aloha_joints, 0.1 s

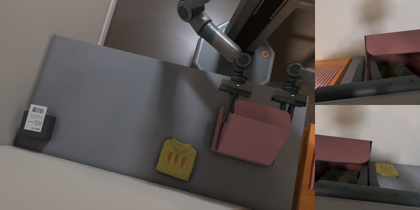R joints 6 22 -53 113 -59 -59 78, 584 -105 135, 99 -2 -13, -2 -100 -3, 2. L joints 53 29 -118 116 -40 -104 -66, 567 128 136, 99 4 -13, 4 -100 3, 16. Torso joints 840. Base. Camera 797 -349 1245, -18 -5 -98, -27 96 0
[0.923, 0.503, -2.056, 2.019, -0.695, -1.814, -1.144, 0.13, 0.101, 0.387, -0.923, 1.972, -1.024, -1.037, 1.363, 0.02, 0.840, 0.000, 0.000, 0.000]

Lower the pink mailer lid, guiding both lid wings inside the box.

[0.821, 0.530, -1.994, 2.085, -0.799, -1.837, -1.241, 0.13, 0.101, 0.388, -0.922, 1.971, -1.023, -1.034, 1.368, 0.00, 0.840, 0.000, 0.000, 0.000]
